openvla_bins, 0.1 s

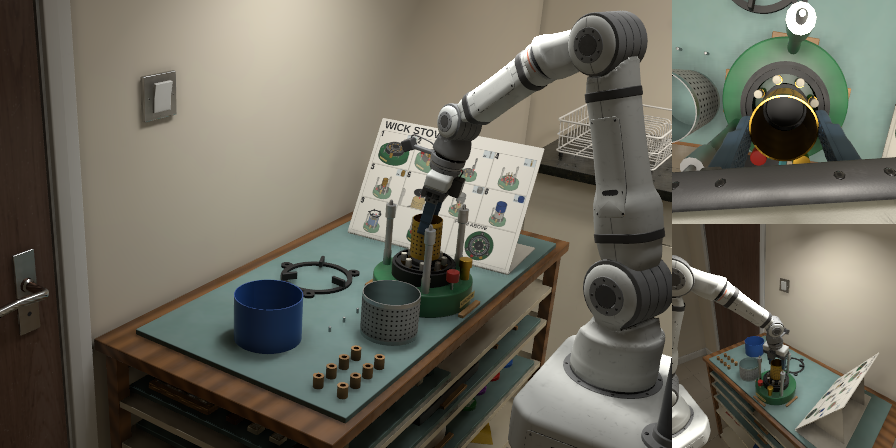R 189 -3 1776, -23 88 42, 34 -33 88, 62. Base. Camera 815, 5 -93 -36

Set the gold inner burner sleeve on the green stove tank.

128 130 129 128 128 128 132 128 128 128
